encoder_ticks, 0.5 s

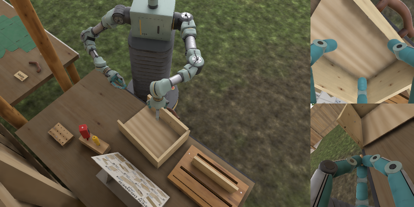R joints -4 53 -27 120 116 -22 92, 401 -143 860, 52 83 -19, 26 -36 -90, 1, tips 0 -9 146, 7 4 146, -7 4 146. L joints 89 18 -84 65 -132 117 135, 612 124 961, 0 1 -100, -61 79 1, 90, tips 0 53 147, 46 -26 147, -46 -27 146. Torso joints 354. Base. Camera 1275 190 2141, -51 -6 -86, -15 99 2
1998,2649,1745,3419,3363,1793,3090,1,0,-9,146,7,4,146,-7,4,146,3065,2258,1092,2787,541,3381,3579,90,0,53,147,46,-26,147,-46,-27,146,354,0,0,2048

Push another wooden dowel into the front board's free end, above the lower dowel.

2034,2390,1732,3451,2860,1728,3617,0,0,-2,142,-3,-1,141,2,-2,140,3049,2374,1099,2701,541,3351,3558,90,0,54,147,46,-26,147,-45,-27,146,354,0,0,2048
